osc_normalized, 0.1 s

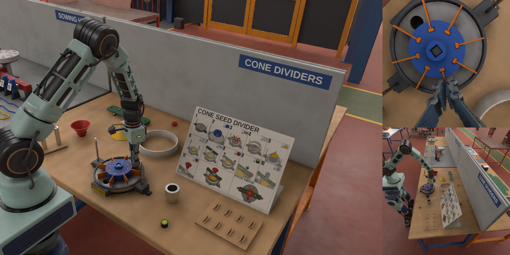R 475 21 909, 0 1 -100, 39 92 0, 2. Base. Camera -275 -724 1714, 72 46 -52, 56 -83 5

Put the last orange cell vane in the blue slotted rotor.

[0.000, 0.000, -0.003, 0.000, 0.000, 0.000, 0.73, 0.000, 0.000, 0.000]
